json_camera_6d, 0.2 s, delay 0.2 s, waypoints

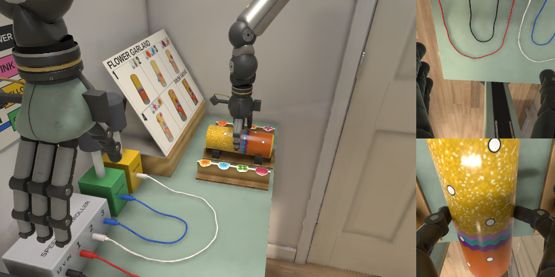R 98 -5 940, 1 84 54, 24 -53 82, 68, tips 0 -48 145, 23 81 144, 0 38 138, -23 81 144. L -158 59 380, 0 86 52, 25 -50 83, 126, tips 0 76 145, 23 -74 147, 0 -74 147, -23 -74 147. Base. Camera 556, 0 -85 -52
{"right": {"position": [0.098, -0.005, 0.940], "rotation": [-0.971, -0.124, 0.202, 0.237, -0.527, 0.816], "gripper": 0.068, "thumb": [0.000, -0.048, 0.145], "index": [0.023, 0.081, 0.144], "middle": [0.000, 0.038, 0.138], "ring": [-0.023, 0.081, 0.144]}, "left": {"position": [-0.158, 0.059, 0.380], "rotation": [-0.968, -0.132, 0.214, 0.252, -0.501, 0.828], "gripper": 0.126, "thumb": [0.000, 0.076, 0.145], "index": [0.023, -0.074, 0.147], "middle": [0.000, -0.074, 0.147], "ring": [-0.023, -0.074, 0.147]}, "base": [0.000, 0.000, 0.000]}

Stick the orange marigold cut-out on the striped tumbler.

{"right": {"position": [0.097, -0.001, 0.939], "rotation": [-0.971, -0.123, 0.203, 0.235, -0.615, 0.752], "gripper": 0.053, "thumb": [0.000, -0.036, 0.144], "index": [0.023, 0.081, 0.144], "middle": [0.000, 0.024, 0.135], "ring": [-0.023, 0.081, 0.144]}, "left": {"position": [-0.159, 0.060, 0.380], "rotation": [-0.968, -0.132, 0.214, 0.252, -0.502, 0.828], "gripper": 0.126, "thumb": [0.000, 0.076, 0.145], "index": [0.023, -0.074, 0.147], "middle": [0.000, -0.074, 0.147], "ring": [-0.023, -0.074, 0.147]}, "base": [0.000, 0.000, 0.000]}
